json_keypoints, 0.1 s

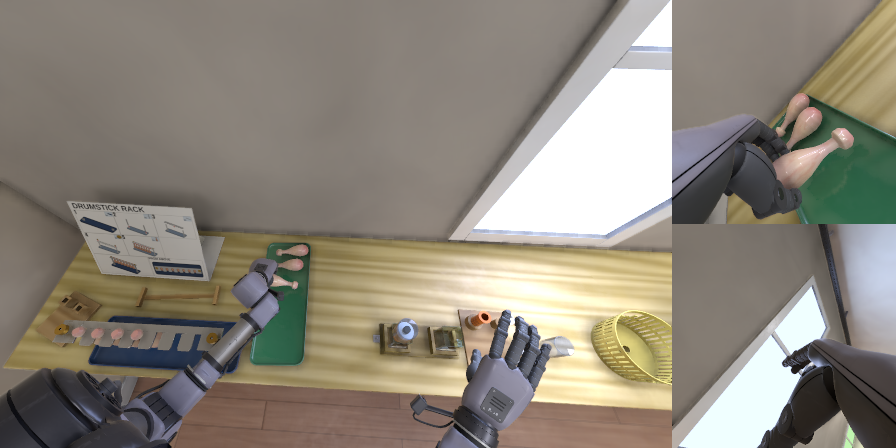R 448 -165 414, 89 -5 -45, 45 1 89, 96, tips 15 -12 123, 26 105 124, 5 106 125, -16 106 122, -40 102 103. L 358 407 75, -9 12 -99, -90 -44 3, 38, tips 15 -20 124, 23 -73 126, 5 -72 125, -12 -41 59, -27 -38 54. Base. Camera 218 38 938, 45 30 -84, 55 -83 0
{"right": {"points": [340.7, -159.1, 468.5, 421.2, -165.4, 362.4, 473.9, -164.8, 465.8], "thumb": [15.0, -12.1, 123.1], "index": [25.9, 105.4, 124.4], "middle": [5.0, 106.4, 125.3], "ring": [-16.1, 106.2, 121.7], "little": [-39.7, 102.0, 103.2]}, "left": {"points": [368.7, 392.0, 193.6, 332.2, 394.1, 75.7, 384.2, 419.3, 74.2], "thumb": [14.8, -19.7, 124.4], "index": [22.8, -73.0, 125.5], "middle": [5.0, -71.9, 124.7], "ring": [-11.5, -40.5, 58.6], "little": [-27.2, -37.7, 54.1]}, "base": [0.0, 0.0, 0.000]}

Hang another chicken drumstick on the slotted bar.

{"right": {"points": [340.4, -159.2, 468.4, 420.8, -165.6, 362.3, 473.6, -164.9, 465.6], "ring": [-16.1, 106.2, 121.8]}, "left": {"points": [334.2, 359.6, 202.0, 292.9, 379.2, 89.0, 334.6, 389.4, 83.8], "thumb": [15.7, -30.8, 122.7], "index": [21.9, -66.5, 124.4], "middle": [5.0, -67.9, 123.7], "ring": [-11.5, -41.3, 57.3], "little": [-27.1, -38.5, 53.0]}, "base": [-0.3, 0.1, 0.000]}
